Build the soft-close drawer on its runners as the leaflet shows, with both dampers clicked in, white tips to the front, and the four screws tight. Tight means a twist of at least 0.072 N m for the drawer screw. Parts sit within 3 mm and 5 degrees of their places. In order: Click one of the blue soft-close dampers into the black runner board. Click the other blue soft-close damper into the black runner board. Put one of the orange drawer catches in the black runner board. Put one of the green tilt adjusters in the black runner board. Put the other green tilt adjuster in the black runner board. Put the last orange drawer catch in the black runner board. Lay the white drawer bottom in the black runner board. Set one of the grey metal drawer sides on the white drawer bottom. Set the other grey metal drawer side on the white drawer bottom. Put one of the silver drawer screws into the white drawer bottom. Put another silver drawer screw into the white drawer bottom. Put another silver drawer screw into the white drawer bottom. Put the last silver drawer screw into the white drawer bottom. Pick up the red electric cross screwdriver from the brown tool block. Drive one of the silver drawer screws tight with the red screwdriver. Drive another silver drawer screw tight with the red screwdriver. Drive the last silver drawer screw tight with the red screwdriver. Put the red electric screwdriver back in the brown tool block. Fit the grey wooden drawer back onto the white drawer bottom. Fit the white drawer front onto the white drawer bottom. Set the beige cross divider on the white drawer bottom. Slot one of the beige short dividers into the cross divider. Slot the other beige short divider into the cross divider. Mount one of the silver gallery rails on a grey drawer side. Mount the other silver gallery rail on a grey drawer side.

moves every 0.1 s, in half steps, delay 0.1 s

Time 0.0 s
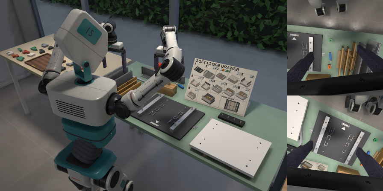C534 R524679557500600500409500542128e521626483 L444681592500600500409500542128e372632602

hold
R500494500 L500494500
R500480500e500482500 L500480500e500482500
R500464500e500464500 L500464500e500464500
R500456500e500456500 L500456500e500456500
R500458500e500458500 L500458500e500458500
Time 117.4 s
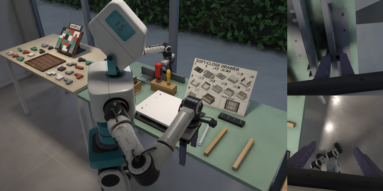C534 R537708439500600500448500415111e491663384 L539753697513598517561479576022e467680646

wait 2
L498490499
L498480499
L502470501
L500468500
L500464500
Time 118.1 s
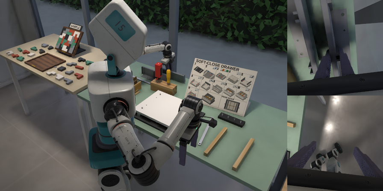C534 R537708439500600500448500415111e491663384 L539750697513598516562479576022e466679647

L500466500
L503470499
L501476498
L501484498
L500492500
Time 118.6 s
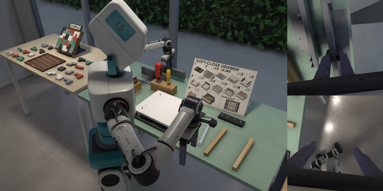C534 R537708439500600500448500415111e491663384 L539743697513598516562479576022e466677647

hold
hold
L498478496
L496456495
L493428491
L491408488
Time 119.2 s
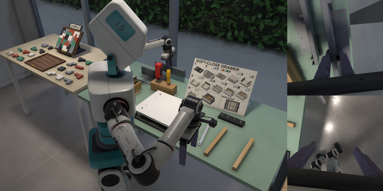C534 R537708439500600500448500415111e491663384 L539738696513598516562479576022e465675648

L489394487
Re498500499 L488390486e496462502
L488390486e503462499
L490390485e508460495
L490392485
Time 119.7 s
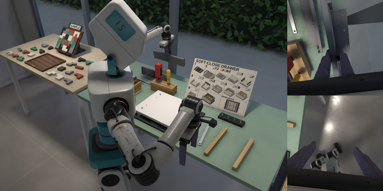C534 R537708439500600500448500415111e491663384 L536710693513598516561479576022e463666648

L490390485
L490390485
L491392481500498500500
L496406463500492500500
L504422446498486499500e505448484
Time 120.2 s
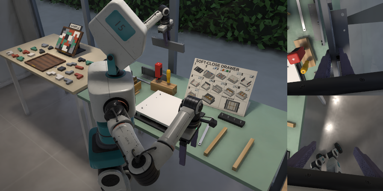C534 R537708439500600500448500415111e491663384 L533681689513598516561480577022e469654645

L511458425497478501500e488454493
L517496408496470502500e482478499
L521528401495466501500e491502504
L523544402493466500500e498506503
L522550404494466503500e504500498
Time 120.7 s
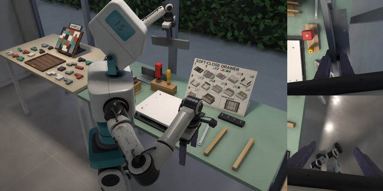C534 R537708439500600500448500415111e491663384 L536673668509598517541481589022e468646644

L523550402494466503500e511494493
L526550401493468500500
L525550403493468500500
L525550403495466501500
L526550401495466501500
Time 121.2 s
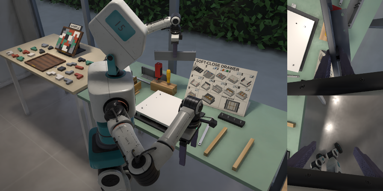C534 R537708439500600500448500415111e491663384 L543687642502599514511486598022e471647642

L522548399495468501500e539506481
L517546401493468500500e535502481
L515544400494470499500
L513544399494470499500
L513542399495470497500
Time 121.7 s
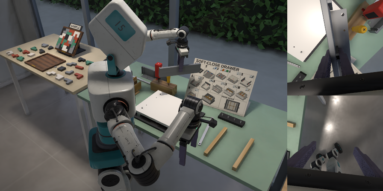C534 R537708439500600500448500415111e491663384 L548701615498600509479491597022e482649637

L512542400497470498500
L511542399496470500500e543506467
L512542398494470499500e542506464
L513542399495470497500e541510462
L512542400495470497500e545512455
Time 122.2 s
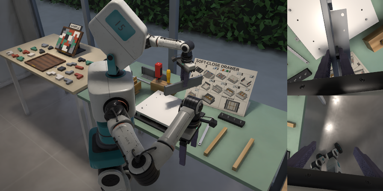C534 R537708439500600500448500415111e491662384 L552713587498600505452495587022e494652629

L512542400495470497500e543520455
L512544400495470497500
L513546408497472498500
L511548418497474498500
L507544441497482498500
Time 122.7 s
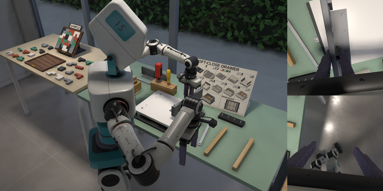C534 R537708439500600500448500415111e491663384 L555726560499600501429498570022e506657615

L503534467497492498500
L503518488498496499500
L501504498
L500498500
hold
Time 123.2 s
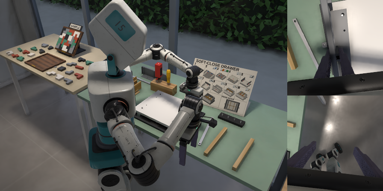C534 R537708439500600500448500415111e491663384 L556735551500600499422500563022e509661610

hold
L500500500
L500506500
L498510499
L498508499
L501508498
L500510500
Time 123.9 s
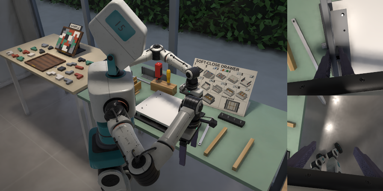C534 R537708439500600500448500415111e491663384 L556737551500600500422500563022e510663610

L500510500
L498506499
L498502499
hold
hold
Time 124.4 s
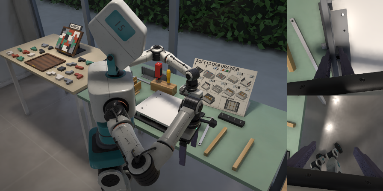C534 R537708439500600500448500415111e491663384 L557739551500600500422500563022e510664609

L500502500500500500514
L500500500500500500510
hold
hold
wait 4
L500482500
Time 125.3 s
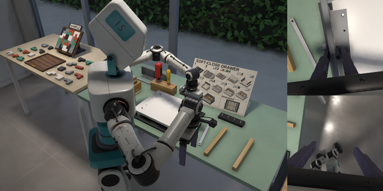C534 R537708439500600500448500415111e491663384 L556739551500600500422500563032e510664609

L500460500
L500444500
L498436503500498500531e494462503
L491432527500492500500
L484434555501484498500
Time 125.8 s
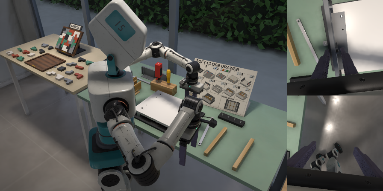C534 R537708439500600500448500415111e491663384 L556726552500600500421500562032e509658610

L478446577502478497500
L471460592503472495500
L469470600505470496500
L470476603505470496500e438486561
L470478603505470496500
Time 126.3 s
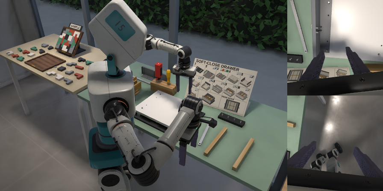C534 R536708439500600500448500415111e491663384 L549713575505600503409503541063e496652626

L468478602505468496500
L470478603505468496500
L470476603505470496500
L470476603505470496500
L470476603505470496500e432502532
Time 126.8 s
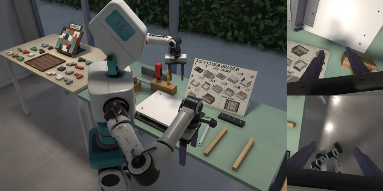C534 R537708439500600500448500415111e491663383 L540707604508599508401507513063e477652641

L470478603505468496500e435502527
L468478602505468496500
L467478603506470497500
L469476605508470498500
L467476603509468501500
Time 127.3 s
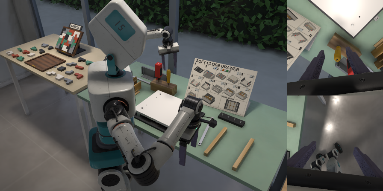C534 R537708439500600500448500415111e491662383 L531701632509598515402511484063e459654648

L467476603509468501500
L467476603507470500500
L467478603507470500500
L467478603510470499500e480498502
L468476602510468499500e486494501
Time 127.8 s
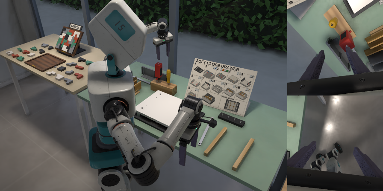C534 R536708439500600500448500415111e491662383 L522694661504597523411514457063e451657650

L465476602507468500500e493498500
L467478603507470500500e498496499
L467488603510470499500e503492499
L469500600510470499500
L473534586508474498500
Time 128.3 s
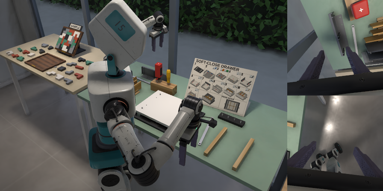C534 R536708439500600500448500415111e491663384 L512690689497596529428518433063e449655650

L479568567507480500500
L487592541
L497604517503496499500
L501608503
L502606501
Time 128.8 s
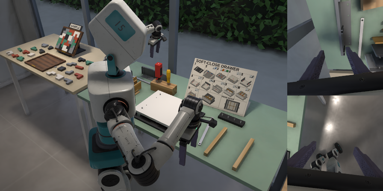C534 R537708439500600500448500415111e491663384 L508712702493595532437520425063e446661651

L501602498
L501594498
L500572500
L500546500
L501522498
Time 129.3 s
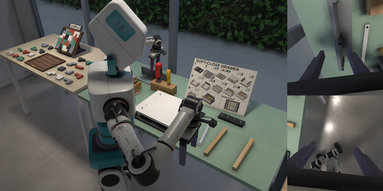C534 R537708439500600500448500415111e491663384 L508736702493595532437520425063e444666652

hold
hold
hold
L501512503
L501526503502502501500
L499536502
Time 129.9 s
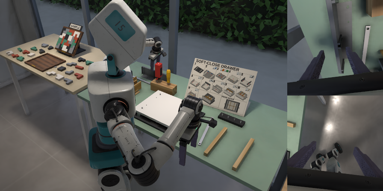C534 R536708439500600500448500415111e491663384 L508738702493595532437521425063e444667652

L502538501e504500500
L500540500e508500502
L500540500e506504501
L499536502e506506501
L500526500e504504500
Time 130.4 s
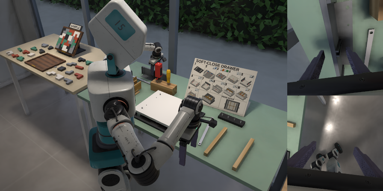C534 R536708439500600500448500415111e491662383 L508749702493594533436521426063e446668652

L501514498e503502499
Le499500502
hold
L500500500500500500460
L499500502500500500460
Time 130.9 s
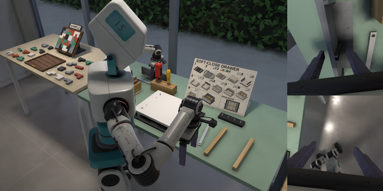C534 R536708439500600500448500415111e491663384 L509753702493594533436521426063e447668652

L499500502500500500460
L500500500500500500460
L500500500500500500471
hold
hold
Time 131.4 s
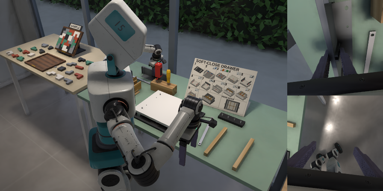C534 R536708439500600500448500415111e491663384 L508752702492594532436520426028e447668652

hold
hold
hold
L507502509
L507490509
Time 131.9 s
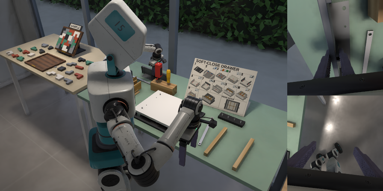C534 R536708439500600500448500415111e491663383 L508751701491595530436518425023e448668652

L502480504
L500470500
L501466498
L501466498
L501470498
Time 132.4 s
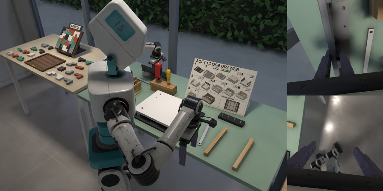C534 R536708439500600500448500415111e491663384 L508746702493594532436521426022e445668652

L500474500
L500484500
hold
hold
hold
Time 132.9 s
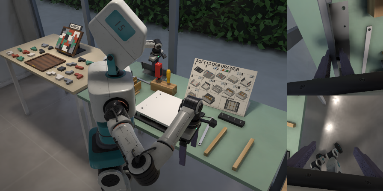C534 R537708439500600500448500415111e491663384 L508742702493594532436521426022e444667652

L501478498500502500500
L505456496500504500500
L510430494501508498500
L511410493500510500500
L514396492500510500500
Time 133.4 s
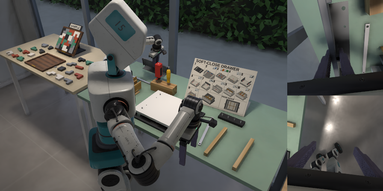C534 R537708439500600500448500415111e491663384 L510731702495594533433521429022e443666652

L514392492500512500500
L514390492500512500500e518470497
L515392490500514500500e521468496
L516394481502522501500e516472496
L515402474502530501500e512476495
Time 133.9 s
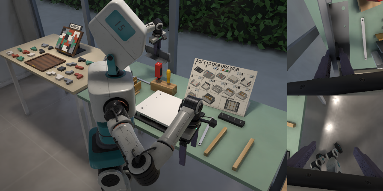C534 R537708439500600500448500415111e491663384 L514701699499595532424520438022e447660651

L515426462502538501500e499482497
L514454453501544503500
L511478451501546503500
L509494450501548503500
L510498448501548503500
